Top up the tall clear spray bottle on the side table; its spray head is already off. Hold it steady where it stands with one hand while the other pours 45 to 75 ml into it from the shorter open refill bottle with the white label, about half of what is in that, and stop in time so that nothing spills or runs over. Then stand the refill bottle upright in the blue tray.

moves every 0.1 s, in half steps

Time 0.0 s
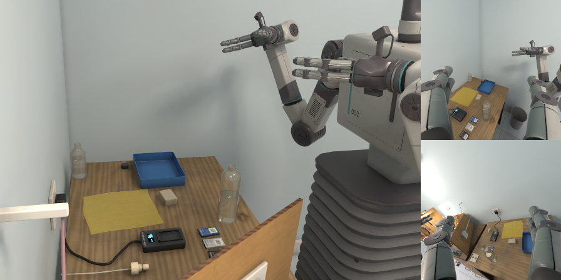C523 R528548569427507432440543568126t500425646i512574647m488574647e604631600 L561541452436507576576499564126t500575645i512426647m488426647e634621390

R503498500 L503498500t500499500i500501500m500501500
R497502500t500503501i500498501m500498501 L499502499t500497501i500502501m500502501
R487506501501500499500t500506503i500495502m500495502 L494508497t500493503i500505502m500505502
R466518501504502499500t500501500i500499500m500499500 L486522494499500499500t500499500i500501500m500501500
R446530500506504497500t500506501i500496501m500496501 L476540489497498497500t500496501i500504501m500504501
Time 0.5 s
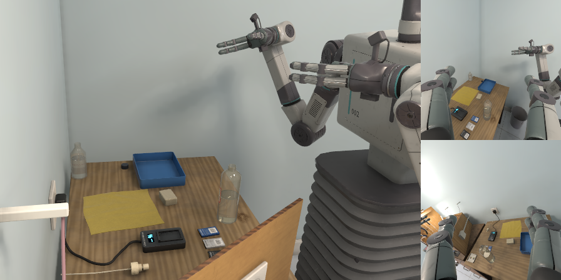C523 R523551570427509432441542569125t500429647i512571648m488571648e603631600 L559544451436508576576499564125t500571647i512429648m488429648e635622391

R426542500509504498500t500499498i500501499m500501499 L468556489496498496500t500503499i500498499m500498499
R415550499510504496500t500503501i500497501m500497501 L466566490494498497500t500495501i500504501m500504501
R410554496510506496500t500510503i500491502m500491502 L466572493494498497500t500500499i500500499m500500499
R408558494510506496500t500500499i500500499m500500499e480498499 L466578496494498497500t500497501i500502501m500502501
R410558493510506496500t500505501i500498501m500498501e475498499 L470580500496498496500t500491502i500508502m500508502
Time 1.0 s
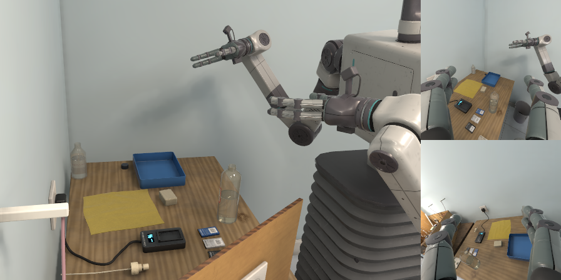C523 R500566569425517436445538574114t500434648i512566648m488566648e601630601 L549563449435513575575500566120t500569647i512431648m488431648e645628398

R408560492512506495500t500495497i500504498m500504498e473496500 L473580503496498496500t500500499i500499500m500499500
R408562489513508496500t500500499i500500499m500500499e470494500 L477582507495498494500t500495501i500504501m500504501
R410560487513508496500t500508501i500493501m500493501e469494499 L480580510493498495500t500505498i500497498m500497498
R410564485512506495500t500501499i500501499m500501499e465496497 L481582515493496495500t500502498i500500498m500500498
R413562485510506496500t500500499i500501499m500501499e461494495 L484580518496496496500t500500499i500498499m500498499
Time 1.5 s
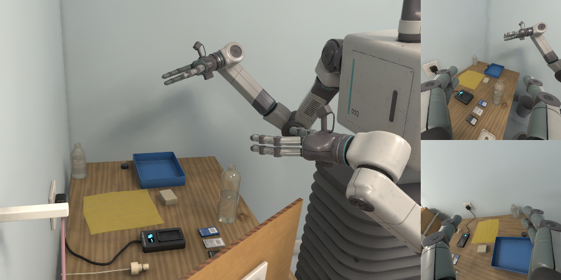C523 R476583565423527442450532581111t500437647i512565648m488565648e593629601 L543584452434519573574500567116t500567646i512434647m488434647e654631406

R416564482512506495500t500506501i500496501m500496501e461496493 L488580519496498496500t500489501i500506501m500506501
R415564481513508496500t500499499i500500499m500500499e457494488 L489580521496498496500t500499499i500501499m500501499
R416564479513508496500t500500499i500498499m500498499e455492484 L492580524493498495500t500499500i500501500m500501500
R416566476513508496500i500499498m500499498e454492482 L492582527493498495500t500494501i500505501m500505501
R419566477512508495500t500501499i500497499m500497499e451492479 L494578529493498495500t500503499i500499499m500499499
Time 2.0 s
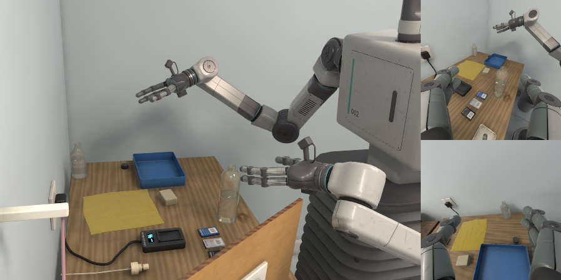C523 R454601560421536450456525587108t500437646i512562647m488562647e582627598 L540606458434525571573500569105t500560647i512438648m488438648e662632413

R420568475513508494500t500505501i500496501m500496501e450490475 L496578531496498496500t500497500i500503500m500503500
R421570472514508495500t500514501i500490502m500490502e449488471 L498578534496498496500t500504499i500498499m500498499
R422570471514508495500t500500501i500498500m500498500e449488468 L500576535495498494500t500498500i500501500m500501500
R424574470516508494500t500504500i500495500m500495500e448486464 L501576537492496494500t500493501i500505501m500505501
R428574468516508494500t500495499i500502499m500502499e448484461 L501574537493496495500t500500499i500499500m500499500
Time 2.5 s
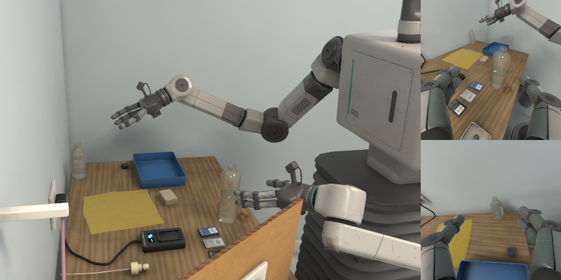C523 R433621553421546460463515592094t500444647i512556647m488556647e569624590 L539627467433532567571500570101t500558647i512440648m488440648e668633420

R438570467517510495500t500499499i500499500m500499500e454484461 L503568538493498495500t500495500i500504500m500504500
R446572468519510494500t500506500i500494500m500494500e455484460 L504564540495498494500t500503499i500499499m500499499
R457562471519510494500t500501500i500500499m500500499e461484463 L504552537495498494500t500501499i500502499m500502499
R471550475516510494500t500506500i500497500m500497500e470488468 L503540530495498494500t500497500i500502500m500502500
R484534482513508494500t500497499i500501500m500501500e480492475 L502526523496498496500t500500499i500501499m500501499
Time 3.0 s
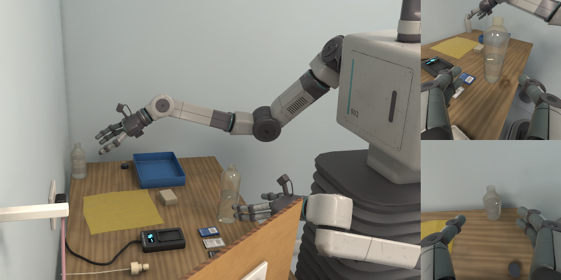C523 R421638546421555474471503596089t500447646i512554647m488554647e559621581 L539641476434538565570500572098t500557646i512442647m488442647e670634426

R495520488510504496500t500501499i500497500m500497500 L504516516t500497500i500502500m500502500
R500508494t500498500i500501500m500501500 L502508509499500499500t500491501i500507501m500507501
Rt500499500 L503502503t500501500i500500499m500500499
R501496499500502500500 Li500499500m500499500
R501496499 Lt500506499
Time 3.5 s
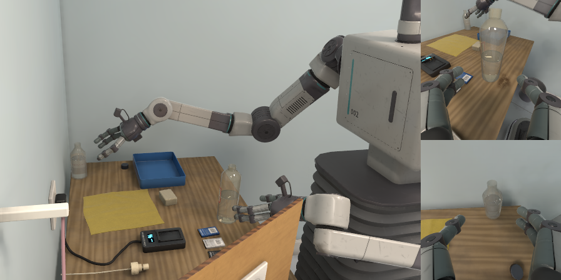C523 R421640545421557477472500596092t500445646i512554647m488554647e558620579 L539643478434539564570500572096t500557646i512443647m488443647e670634427

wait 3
L501496499
R504492502 L503494497
hold
hold
L503498500
hold
R501498499t500503500i500498500m500498500 L501498501t500496500i500502500m500502500
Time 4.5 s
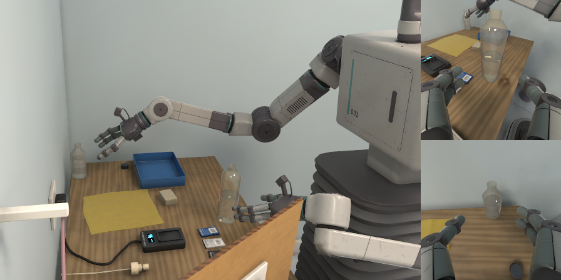C523 R421640545421557477472500596092t500445646i512554647m488554647e558620579 L539643477434539564570500572099t500559645i512443647m488443647e670634427

R494502497t500502500i500499500m500499500 L495502507t500495500i500501500m500501500
R486510494t500507500i500496500m500496500 L488506514t500491500i500504500m500504500
R469522490t500504500 L475514529t500497500e472510526
R455532487i500496500m500496500 L461520541t500499500i500504500m500504500e460514534
R450534486i500496500m500496500 L457524545i500504500m500504500e455514533
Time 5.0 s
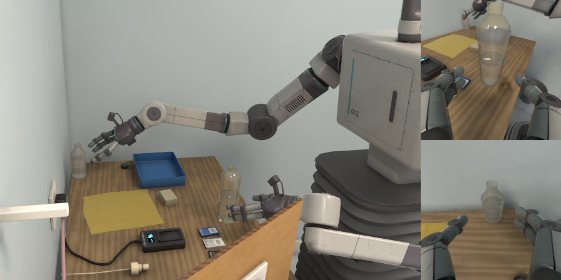C523 R414645543421557477472500596083t500450646i512550647m488550647e553617576 L534646483434539564570500572088t500552645i512446647m488446647e665636432

R455534487t500504500i500496500m500496500 L463522539t500499500i500504500m500504500
R464524487t500502500i500496500m500496500 L470518533t500498500i500504500m500504500
R472516490t500505500i500496500m500496500 L478512526t500495500i500504500m500504500
R483510494t500507500i500496500m500496500 L485508516t500497500i500504500m500504500
R490506495t500502500i500496500m500496500 L492504510t500498500i500505500m500505500
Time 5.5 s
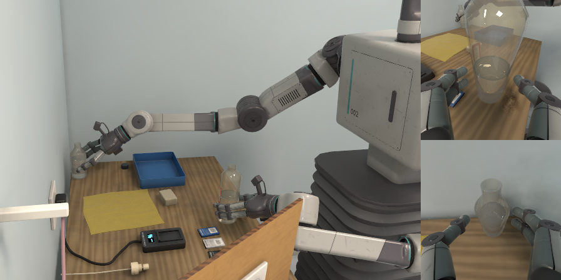C523 R405652541421557477472500596072t500456646i512545647m488545647e544608571 L526651491434539564570500572079t500549645i512452647m488452647e657638436

Rt500501500i500495500m500495500 Lt500498500i500505500m500505500
Ri500500499m500500499 L500498500t500497500
Rt500505500i500497500m500497500 Lt500497500
Rt500502500 Lt500495500i500504500m500504500
Rt500506500i500492500m500492500 Lt500490500i500509500m500509500
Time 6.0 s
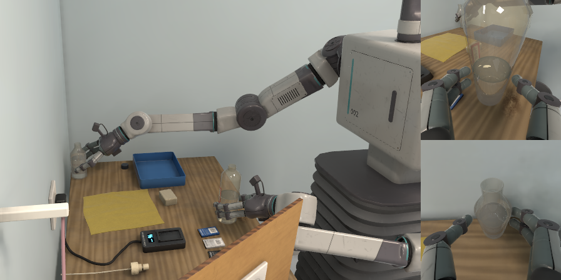C523 R404652541421557477472500596064t500459646i512540647m488540647e543607570 L525651492434539564570500572071t500545645i512457647m488457647e656638436

Rt500510500i500488500m500488500 Lt500488500i500512500m500512500
Rt500512500i500488500m500488500 Lt500489500i500511500m500511500
Rt500502500i500499500m500499500 Lt500496499i500504499m500504499
Rt500503498i500499499m500498499 Lt500491498i500505498m500507498
Rt500508497i500495498m500495498 Lt500485497i500509498m500511498
